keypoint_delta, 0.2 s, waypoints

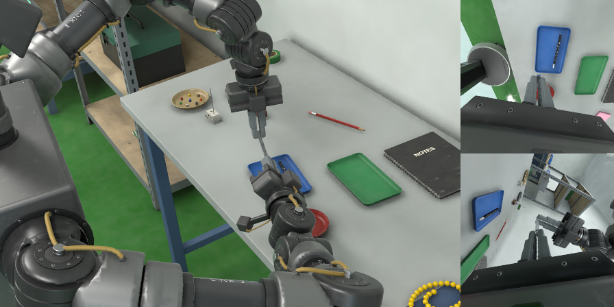R -11 811 1114, -15 0 99, -59 -80 -9, 5. L -28 801 1225, 0 100 1, 99 0 15, 6. Camera 977, -6 57 82, 99 11 0

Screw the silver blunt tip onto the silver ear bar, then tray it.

R499501501487499498514498502 L500500499495500499506500500
